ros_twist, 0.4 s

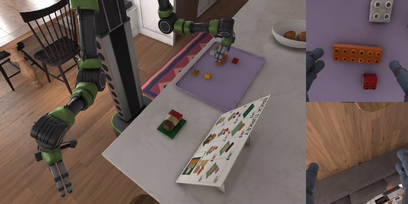R 387 -744 184, 27 -40 -88, 94 -6 32, 126, tips 0 -75 146, 12 74 147, -12 74 147. L 494 345 55, 0 -1 -100, 1 100 -1, 109, tips 0 64 145, 12 -62 147, -12 -63 146. Base. Camera 827 -681 872, -43 45 -78, 78 63 -7

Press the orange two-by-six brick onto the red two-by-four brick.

right_twist: {linear: {x: 0.000, y: 0.000, z: 0.000}, angular: {x: 0.00, y: 0.00, z: 0.00}}
right_gripper: {position: 0.126}
right_thumb: {thumb_x: 0.000, thumb_y: 0.000, thumb_z: 0.000}
right_index: {index_x: 0.000, index_y: 0.000, index_z: 0.000}
right_middle: {middle_x: 0.000, middle_y: 0.000, middle_z: 0.000}
left_twist: {linear: {x: 0.002, y: 0.001, z: -0.003}, angular: {x: 0.00, y: 0.00, z: 0.01}}
left_gripper: {position: 0.110}
left_thumb: {thumb_x: 0.000, thumb_y: 0.000, thumb_z: 0.000}
left_index: {index_x: 0.000, index_y: 0.000, index_z: 0.000}
left_middle: {middle_x: 0.000, middle_y: 0.000, middle_z: 0.000}
cmd_vel: {linear: {x: 0.000, y: 0.000}, angular: {z: 0.000}}
